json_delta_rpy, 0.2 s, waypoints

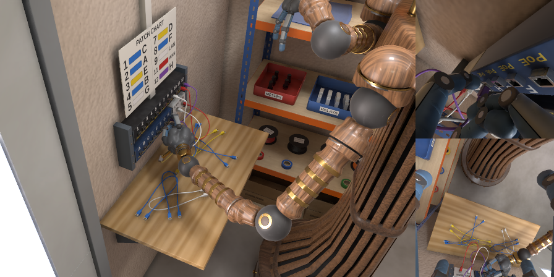R 356 -166 592, -19 15 -97, 43 90 5, 195, tips 0 -110 179, 109 0 179, 0 109 179, -109 0 179. L 789 56 213, 59 -80 -2, 80 59 7, 0, tips 0 -21 149, 22 0 179, 0 24 105, -22 0 179. Base. Camera 266 1226 1254, 22 -72 -66, -94 -34 5

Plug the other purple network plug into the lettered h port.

{"right": {"position": {"x": -0.2, "y": 0.1, "z": 0.0}, "thumb": {"thumb_x": 0.0, "thumb_y": 0.1, "thumb_z": 0.0}, "index": {"index_x": -0.1, "index_y": 0.0, "index_z": 0.0}, "middle": {"middle_x": 0.0, "middle_y": -0.1, "middle_z": 0.0}, "ring": {"ring_x": 0.1, "ring_y": 0.0, "ring_z": 0.0}}, "left": {"position": {"x": -5.5, "y": 0.1, "z": 0.2}, "rotation": {"roll": -2.7, "pitch": 1.9, "yaw": -2.5}, "thumb": {"thumb_x": 0.0, "thumb_y": -5.0, "thumb_z": -8.0}, "index": {"index_x": -0.7, "index_y": -0.7, "index_z": 0.0}, "middle": {"middle_x": 0.0, "middle_y": 1.5, "middle_z": 6.4}, "ring": {"ring_x": -0.1, "ring_y": 0.1, "ring_z": 0.0}}, "base": {"forward": 0.1, "left": 0.0, "turn_left": 0.0}}
